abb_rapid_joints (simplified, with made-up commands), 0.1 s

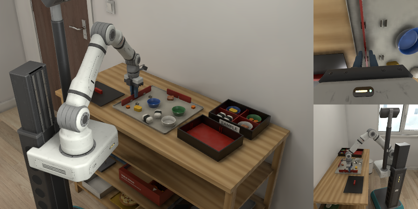R joints -90 41 96 -1 44 19, 58 573 38, 1 0 -100, 95 -31 1, 19. Torso joints 516. Base. Camera 912 -1049 1073, -34 78 -52, 92 40 0
MoveAbsJ [-90.4,41.0,95.5,-0.6,43.7,18.7], v10, fine, tool0;
g_MoveTo 19.0;
Set_torso [516.0];
Set_base [0.0,0.0,0.0];

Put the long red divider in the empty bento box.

MoveAbsJ [-90.3,40.8,95.9,-0.3,43.0,18.4], v20, fine, tool0;
Set_base [0.1,0.0,0.0];
